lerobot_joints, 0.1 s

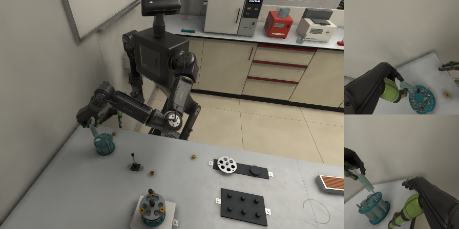R joints -5 9 -53 115 -68 -65 136, 414 -6 56, 79 48 -37, 56 -81 16, 96, tips 15 -12 123, 21 106 124, 4 106 125, -13 107 122, -28 104 102. L joints 62 26 -47 99 59 -84 11, 529 61 179, 0 -1 -100, -72 69 0, 9, tips 16 -30 124, 15 -65 125, 7 -45 63, -10 -43 56, -22 -42 51. Torso joints 450. Base. Camera 726 740 824, -54 -49 -69, -68 73 1
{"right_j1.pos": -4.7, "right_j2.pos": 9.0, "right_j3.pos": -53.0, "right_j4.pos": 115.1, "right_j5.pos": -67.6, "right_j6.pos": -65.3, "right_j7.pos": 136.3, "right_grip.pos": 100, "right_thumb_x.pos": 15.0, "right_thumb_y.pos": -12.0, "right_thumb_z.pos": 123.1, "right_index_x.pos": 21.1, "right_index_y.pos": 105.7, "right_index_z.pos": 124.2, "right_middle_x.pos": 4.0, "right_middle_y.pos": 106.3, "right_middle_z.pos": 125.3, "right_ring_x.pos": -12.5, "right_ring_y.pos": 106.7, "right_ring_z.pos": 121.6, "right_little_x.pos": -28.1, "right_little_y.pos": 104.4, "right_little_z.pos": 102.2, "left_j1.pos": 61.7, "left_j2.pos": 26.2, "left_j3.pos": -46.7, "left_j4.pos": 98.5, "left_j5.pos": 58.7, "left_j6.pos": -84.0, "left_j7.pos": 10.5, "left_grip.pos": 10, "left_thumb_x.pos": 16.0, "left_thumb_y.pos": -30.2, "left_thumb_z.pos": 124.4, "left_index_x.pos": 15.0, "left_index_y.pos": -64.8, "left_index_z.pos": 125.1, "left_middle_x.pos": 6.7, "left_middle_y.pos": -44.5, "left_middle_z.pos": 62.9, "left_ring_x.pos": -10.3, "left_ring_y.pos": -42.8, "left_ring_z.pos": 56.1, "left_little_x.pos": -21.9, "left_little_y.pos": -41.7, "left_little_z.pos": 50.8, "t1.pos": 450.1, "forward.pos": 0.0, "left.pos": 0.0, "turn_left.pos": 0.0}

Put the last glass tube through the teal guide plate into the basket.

{"right_j1.pos": -4.7, "right_j2.pos": 9.0, "right_j3.pos": -53.0, "right_j4.pos": 115.1, "right_j5.pos": -67.6, "right_j6.pos": -65.3, "right_j7.pos": 136.3, "right_grip.pos": 100, "right_thumb_x.pos": 14.9, "right_thumb_y.pos": -12.0, "right_thumb_z.pos": 123.1, "right_index_x.pos": 21.1, "right_index_y.pos": 105.6, "right_index_z.pos": 124.3, "right_middle_x.pos": 3.9, "right_middle_y.pos": 106.3, "right_middle_z.pos": 125.3, "right_ring_x.pos": -12.6, "right_ring_y.pos": 106.7, "right_ring_z.pos": 121.6, "right_little_x.pos": -28.2, "right_little_y.pos": 104.3, "right_little_z.pos": 102.2, "left_j1.pos": 60.9, "left_j2.pos": 26.3, "left_j3.pos": -47.3, "left_j4.pos": 99.3, "left_j5.pos": 57.5, "left_j6.pos": -83.3, "left_j7.pos": 10.8, "left_grip.pos": 0, "left_thumb_x.pos": 16.7, "left_thumb_y.pos": -40.4, "left_thumb_z.pos": 121.6, "left_index_x.pos": 16.4, "left_index_y.pos": -54.9, "left_index_z.pos": 122.5, "left_middle_x.pos": 6.7, "left_middle_y.pos": -44.3, "left_middle_z.pos": 63.1, "left_ring_x.pos": -10.5, "left_ring_y.pos": -42.7, "left_ring_z.pos": 56.1, "left_little_x.pos": -21.3, "left_little_y.pos": -41.3, "left_little_z.pos": 51.1, "t1.pos": 450.1, "forward.pos": -0.1, "left.pos": 0.1, "turn_left.pos": 0.0}
